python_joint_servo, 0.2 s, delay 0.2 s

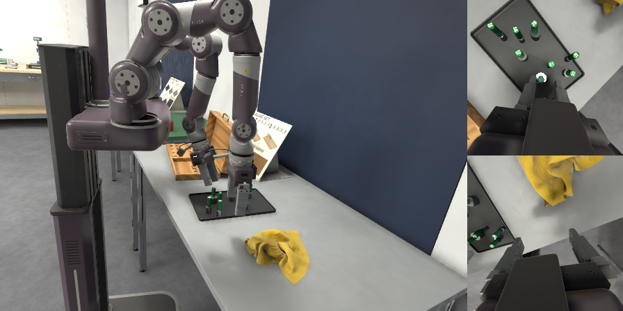R joints 16 28 37 111 1 5 -18, 338 -268 152, -1 0 -100, 1 -100 0, 94. L joints -38 37 48 110 -2 -39 -2, 309 -10 100, 32 -27 -91, -66 -75 -1, 36. Torso joints 895. Base. Camera 128 -992 562, 24 91 -34, 97 -22 9
right.servo_j([0.278, 0.493, 0.644, 1.931, 0.024, 0.079, -0.311])
right.gripper.move(0.094)
left.servo_j([-0.660, 0.650, 0.834, 1.911, -0.031, -0.687, -0.037])
left.gripper.move(0.036)
torso.move(0.895)
base.move(0.000, 0.000, 0.000)

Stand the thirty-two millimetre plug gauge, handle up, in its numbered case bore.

right.servo_j([0.279, 0.493, 0.644, 1.931, 0.025, 0.079, -0.312])
left.servo_j([-0.630, 0.768, 0.849, 1.802, -0.050, -0.711, -0.052])
